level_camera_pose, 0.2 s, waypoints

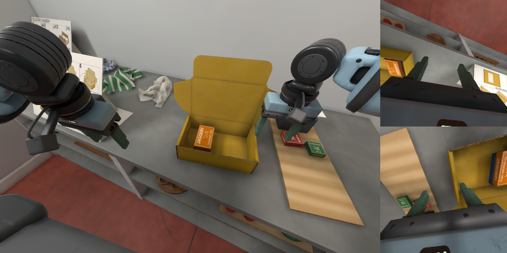R 243 315 287, -1 100 1, -97 -1 24, 74. L -199 277 231, 5 98 17, -96 0 26, 70. Base. Camera 1220, 0 71 71, 100 0 0
R561579322499600501403499524074 L450569308505598517404500526070 B500500500

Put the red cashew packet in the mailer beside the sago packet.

R577579319500600500403500524074
